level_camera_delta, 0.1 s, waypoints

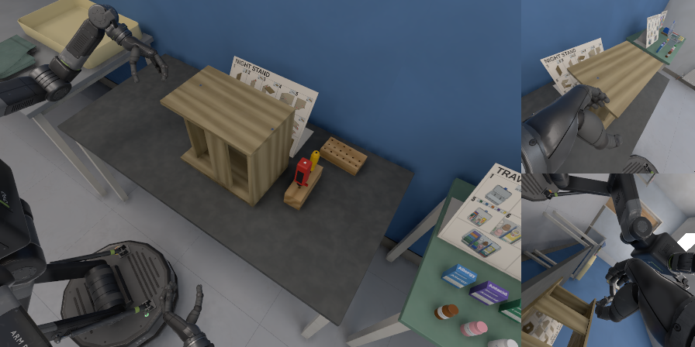R -209 883 206, 7 6 100, -100 7 7, 57, tips 15 11 124, 21 83 125, 4 83 125, -12 83 121, -27 82 111. L -372 646 831, 10 71 -70, -91 -22 -35, 71, tips 15 -6 124, 21 -92 125, 4 -91 125, -13 -94 122, -28 -95 107. Base. Camera 1050, 0 83 56, 100 0 0

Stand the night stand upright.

R509500520501495501489t500507499i500496500m500498500r500500500l499503498 L500497493515515504485t500494500i500509500m500508500r500511500l500508503 B500501500
